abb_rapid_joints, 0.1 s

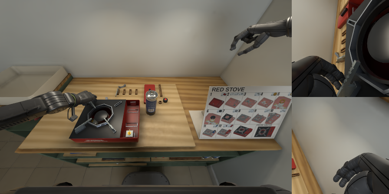R joints 113 77 -82 94 110 -66 -12, 523 -359 408, 26 16 -95, 81 51 30, 20, tips 13 23 104, 20 56 106, 5 56 105, -8 34 56, -18 33 50. L joints 107 83 -124 124 46 -35 11, 489 322 121, 36 29 -89, -71 70 -6, 20, tips 13 -23 105, 20 -56 106, 6 -56 105, -9 -34 55, -18 -33 49. Torso joints 748. Base. Head 0 48. Camera 132 0 567, 67 0 -74, 0 -100 0
T_ROB_R: MoveAbsJ [112.6,77.1,-81.8,94.0,109.5,-66.1,-12.2], vmax, fine, tool0;
T_ROB_R: g_MoveTo 19.7;
T_ROB_R: Set_thumb [12.6,23.2,104.5];
T_ROB_R: Set_index [20.3,55.5,105.7];
T_ROB_R: Set_middle [5.0,55.5,105.2];
T_ROB_R: Set_ring [-8.0,33.8,55.8];
T_ROB_R: Set_little [-17.6,32.7,50.4];
T_ROB_L: MoveAbsJ [106.6,82.8,-124.0,124.0,46.2,-35.3,10.7], vmax, fine, tool0;
T_ROB_L: g_MoveTo 20.3;
T_ROB_L: Set_thumb [12.7,-22.8,104.9];
T_ROB_L: Set_index [20.3,-55.9,105.7];
T_ROB_L: Set_middle [5.6,-55.5,105.3];
T_ROB_L: Set_ring [-8.7,-34.0,55.1];
T_ROB_L: Set_little [-18.3,-32.9,48.7];
Set_torso [748.4];
Set_base [0.0,0.0,0.0];
Set_head [0.0,47.9];

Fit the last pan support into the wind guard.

T_ROB_R: g_MoveTo 19.4;
T_ROB_R: Set_thumb [12.6,23.0,104.5];
T_ROB_R: Set_middle [4.9,55.5,105.3];
T_ROB_R: Set_ring [-8.0,33.9,55.8];
T_ROB_R: Set_little [-17.4,32.7,50.5];
T_ROB_L: MoveAbsJ [107.3,83.0,-123.6,124.3,47.5,-36.0,9.6], vmax, fine, tool0;
T_ROB_L: g_MoveTo 22.0;
T_ROB_L: Set_thumb [12.7,-21.8,104.9];
T_ROB_L: Set_index [20.2,-56.5,105.7];
T_ROB_L: Set_middle [5.7,-56.5,105.3];
T_ROB_L: Set_ring [-8.7,-34.0,55.0];
T_ROB_L: Set_little [-18.2,-33.0,49.2];
Set_base [0.0,0.2,0.0];
